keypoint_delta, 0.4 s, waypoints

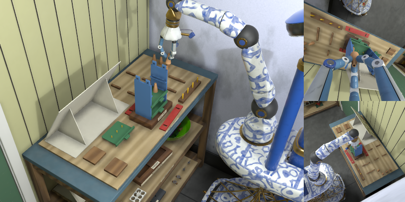R 80 946 1372, -7 99 -9, -64 -11 -76, 11, tips 0 -14 147, 12 6 146, -11 6 147. Base. Camera 1290, 0 67 75, 100 0 0

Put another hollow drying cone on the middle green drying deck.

R426537482484497476501497492t500505498i493497496m507496496 B500500500
